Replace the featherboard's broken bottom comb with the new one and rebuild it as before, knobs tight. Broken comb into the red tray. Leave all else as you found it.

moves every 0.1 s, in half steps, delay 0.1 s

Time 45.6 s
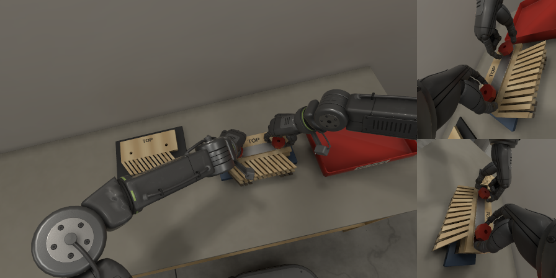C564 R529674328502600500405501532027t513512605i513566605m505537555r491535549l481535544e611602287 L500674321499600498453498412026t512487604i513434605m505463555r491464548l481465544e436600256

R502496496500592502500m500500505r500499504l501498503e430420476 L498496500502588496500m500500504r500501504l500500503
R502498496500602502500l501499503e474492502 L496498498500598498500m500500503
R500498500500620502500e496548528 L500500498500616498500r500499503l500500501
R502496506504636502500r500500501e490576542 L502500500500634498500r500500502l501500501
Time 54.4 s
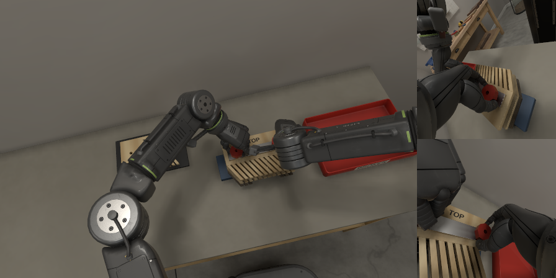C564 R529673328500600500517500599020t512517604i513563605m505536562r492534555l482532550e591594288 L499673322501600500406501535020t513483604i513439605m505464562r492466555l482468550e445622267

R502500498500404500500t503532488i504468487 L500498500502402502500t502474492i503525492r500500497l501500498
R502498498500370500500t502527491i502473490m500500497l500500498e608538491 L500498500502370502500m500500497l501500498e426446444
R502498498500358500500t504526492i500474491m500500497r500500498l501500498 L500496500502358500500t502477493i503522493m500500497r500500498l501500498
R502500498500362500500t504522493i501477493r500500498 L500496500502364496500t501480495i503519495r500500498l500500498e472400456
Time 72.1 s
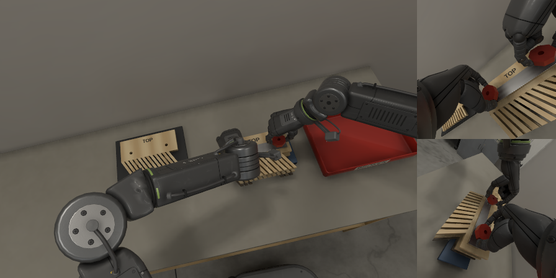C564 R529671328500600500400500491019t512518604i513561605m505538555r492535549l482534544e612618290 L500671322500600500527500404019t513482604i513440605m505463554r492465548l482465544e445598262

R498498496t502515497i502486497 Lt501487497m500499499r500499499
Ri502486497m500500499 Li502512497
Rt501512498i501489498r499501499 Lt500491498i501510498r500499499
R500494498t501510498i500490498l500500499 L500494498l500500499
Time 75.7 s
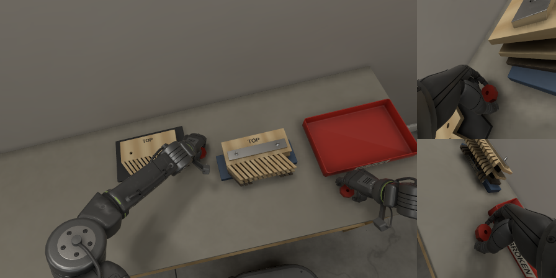C564 R577699298501600500438501578028t512511605i512567606m505536561r491534554l482533548e655627251 L471699333500600499469499405028t512489605i513433606m505463560r492467552l482467547e428620254

Rr500500501l500500501
Rr500500501 Ll500500501
Lr500499501l500500501
Ll500500501
Ll501500501
Lr500500501l501500501
hold
Ll500500501
R500488498 L500488496
R500472498 L500472496
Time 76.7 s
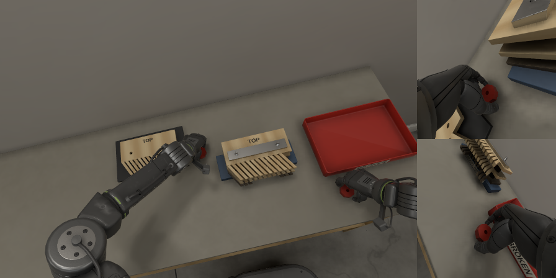C564 R577699298501600500438501578028t512511605i513567606m505537562r491534555l482533550e655627251 L471699333500600499469499405028t512489605i513433606m505464562r492466556l482467550e428620254

R500442498 L500442498
R500412498 L500410498e492454484
R496386498500502500500 L500386496e492442480
R490374500 L500372494e490442476
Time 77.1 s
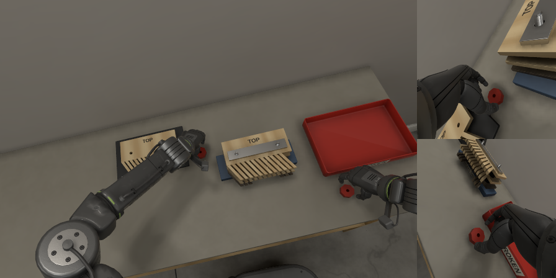C564 R577690298501600500438500578028t512511605i513567606m505537562r491534555l482533550e656626249 L471690333500600500469500405028t512489605i513433606m505464562r492466556l482467550e427617253

R472386508500506500500 L500384488500504498500e488452474
R446410520500510500500 L500404482500508498500e488460474
R416442534500518500500 L500434474500512498500e484474472
R390468547500524500500 L500460466500516500500
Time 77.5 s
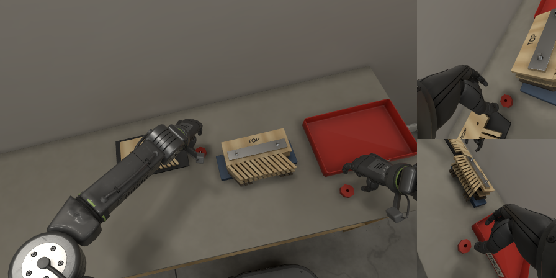C564 R572673300501600500441500581028t512511605i513567606m505537562r491534555l482533550e656622250 L471672331500600500467500405028t512489605i513433606m505464562r492466556l482467550e425609249

R374484555500526500500 L502478460500518500500
R366494557502528500500 L502486456500518500500
R362498557502530502500 L502488456500518500500
R360498557502530502500e349478613 L502486454498518500500
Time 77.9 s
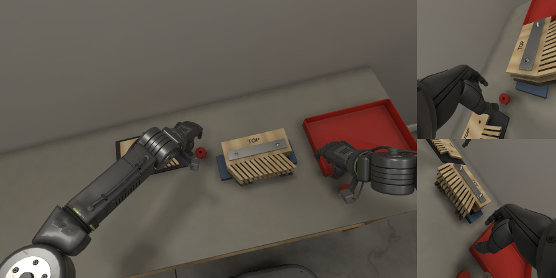C564 R553670308501600499453501588028t512511605i513567606m505537562r491534555l482533550e640614271 L471669326500600500459500409028t512489605i513433606m505464562r492466556l482467550e422607244

R362500557502530502500e345482595 L502486456498520500500
R362500559502530502500e340488579 L504486456500520500500
R368502555502528502500e342482559 L504488458500518500500
R376506553502526502500e348482543 L504490460500516500500
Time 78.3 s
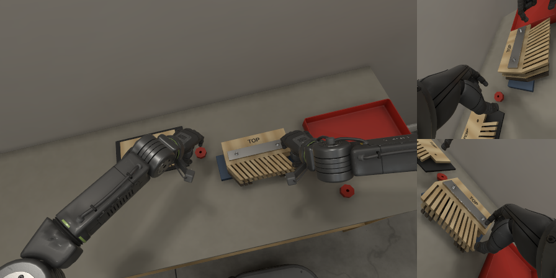C564 R532670317501600499468501595028t512511605i513567606m505537562r491534555l482533550e617610287 L471667319500600500450500414028t512489605i513433606m505464562r492466556l482467550e418607239

R400510543502522502500e374486527 L502492466500514500500t500501500i500499500
R428514532502516502500e408498516 L502492474
R458512518502510500500e444508510 L502494484500506500500
Li500499500
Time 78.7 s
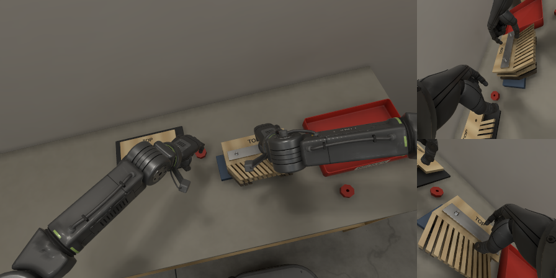C564 R516672324501600499479501598028t512511605i513567606m505537562r491534555l482533550e596608292 L471666314500600500444500417029t512490605i513432606m505464562r492466556l482467550e416608235

hold
hold
R502500500
hold
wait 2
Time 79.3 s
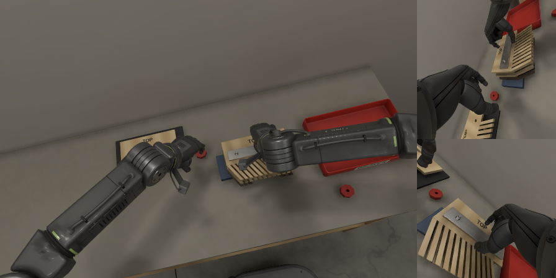C564 R514673325501600499480501598028t512511605i513567606m505537562r491534555l482533550e592609293 L471665314500600500443500418030t512490605i513431606m505464562r492466556l482467550e416608235

L504498498
R504500500 L506498500
hold
hold
hold
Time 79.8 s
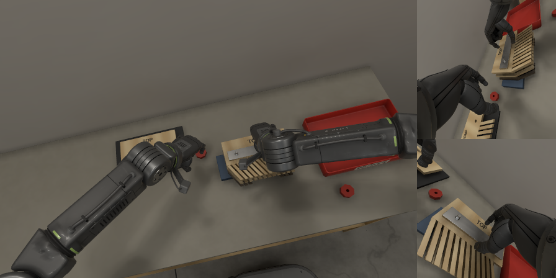C564 R514673325501600500480501598028t512511605i513567606m505537562r491534555l482533550e592609293 L472665314500600500443500418030t512490605i513431606m505464562r492466556l482467550e416608235

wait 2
Rt500497500i499504500
Rt500490501i499511501
Rt500483500i500518499
Rt501482499i501517498
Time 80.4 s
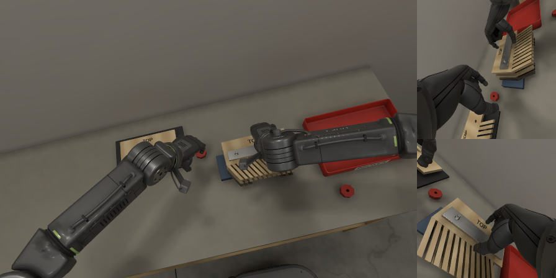C564 R514673325501600500480501598039t512505605i512575606m505537562r491534555l482533550e592609293 L472665314500600500443500418030t512490605i513431606m505464562r492466556l482467550e416608235

hold
hold
Rt500498499
hold
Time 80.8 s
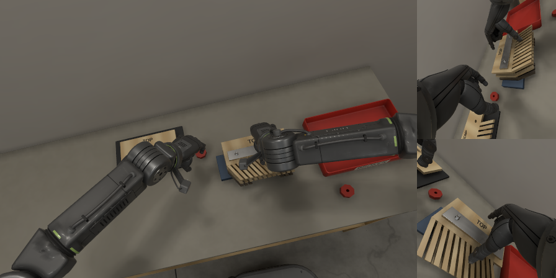C564 R514673325501600500480501598060t513490604i513589604m505537562r491534555l482533550e592609293 L472665314500600500443500418030t512490605i513431606m505464562r492466556l482467550e416608235

hold
hold
R504500498t500503501i500497501
R504502498
R504504498t500505502
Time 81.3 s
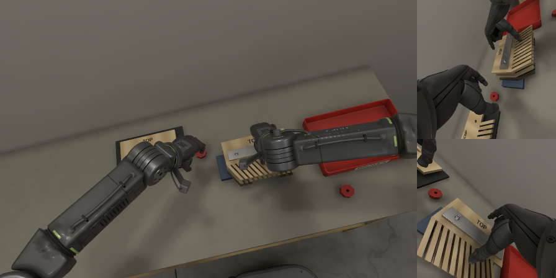C564 R515673325501600500480501598058t513491603i513587604m505537562r491534555l482533550e592609293 L472665314500600500443500418030t512490605i513431606m505464562r492466556l482467550e416608235

R502506498t500504501i500497501
R502506498t500508502i500493502m500500499r500500499l501500500
R502508498502500502500t500502500i500497500m500500501r500500501
R502506498t499503497i499497499
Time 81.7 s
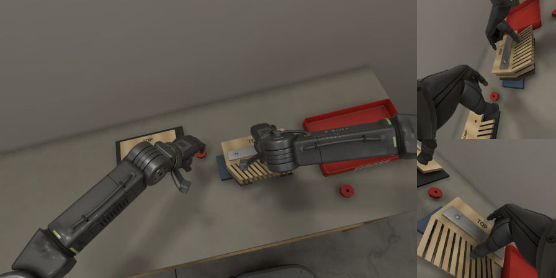C564 R515674325501600500480501598049t513497605i513582606m505537562r491534555l482533550e592610293 L472665314500600500443500418030t512490605i513431606m505464562r492466556l482467550e416608235

R502506498m500500501r500500501
R502506498t500503495i500497494
R502506498t500504494i500497494
R502508498t500505494i500496494
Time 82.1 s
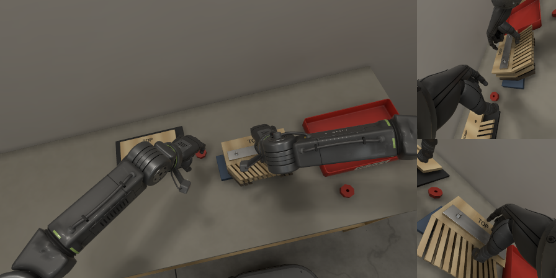C564 R515675325500600500480500598044t513501601i513578603m505537563r491534556l482533550e593610293 L472665314500600500443500418030t512490605i513431606m505464562r492466556l482467550e416608235

R502508498t500505493i500496494
R504508498t500505493i500496494
R504506498t500504495i500496494
R504506498t500504496i500496495
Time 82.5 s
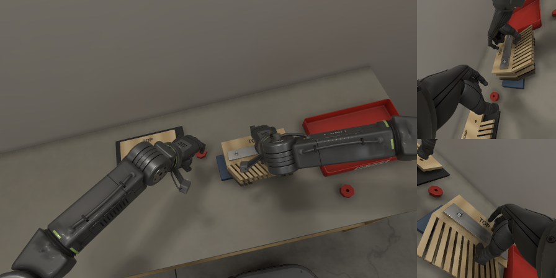C564 R515677325500600500480500598034t513507593i513572595m505537563r491534556l482533550e593611293 L472665314500600500443500418030t512490605i513431606m505464562r492466556l482467550e416608235

R502506498t500504498i500496497
R502508498500502502500t500503499i500498500m500500499r500500499
R502510498t500502500i500498500
R502514498t500502500i500497500
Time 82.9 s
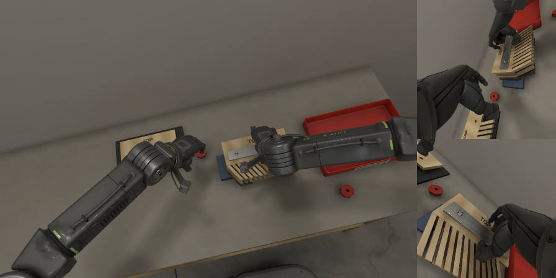C564 R515678325500600500480500598028t513512590i513568592m505537562r491534555l482533550e593612294 L472665314500600500443500418030t512490605i513431606m505464562r492466556l482467550e416608235

R502516498500500500500t501507499i501493498m500500498r500500498l500500499
R502518498t500503500i500498500m500500501r500500501l500500501
R502514498t500502500i500497500m499500500r501500500l500499500
R502510498t500499501i500500501m500500501r500500501l500500501
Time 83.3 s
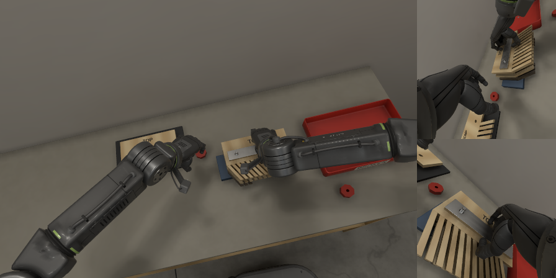C564 R515681325500600500481500598021t513516590i513563591m505537562r492534555l482533550e592613294 L472665314500600500443500418030t512490605i513431606m505464562r492466556l482467550e416608235

Rt500499500i500497499
Rt501505499i501493498m500500498r500500498l500501498
Rt500499500i500500501m500500501r500500501l501500500
Rt501500500i500501501m500500501
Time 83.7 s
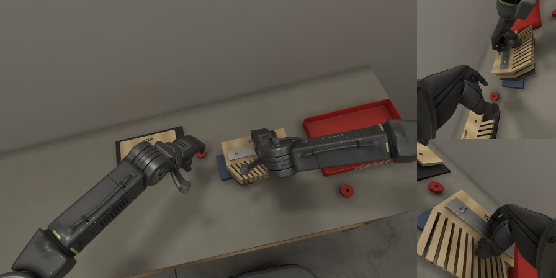C564 R515681325500600500481500598018t513517590i514559590m505537561r492534555l482533549e592614294 L472665314500600500443500418030t512490605i513431606m505464562r492466556l482467550e416608235

Rt500504500i500497500m500499500r499500500l500499500
Rt501509498i501492498m500500497r500500497l500500498
Rt501511498i502490497
Rt501509498i501491497m500500497l501500498
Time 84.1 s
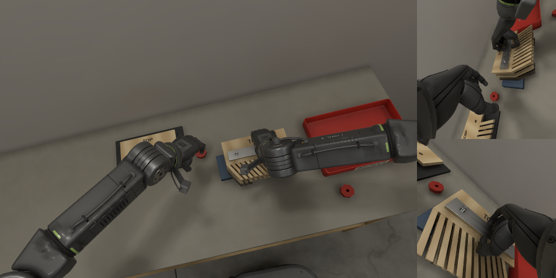C564 R515681325500600500481500598014t514520590i514557590m505536560r492534554l482533548e592614294 L472665314500600500443500418030t512490605i513431606m505464562r492466556l482467550e416608235

Rt501510497m500500497r500500498l501500498
Rt501510497i501490497r500500498
Rt501510497m500500497r500500498l500500498
Rr500500498l500500498
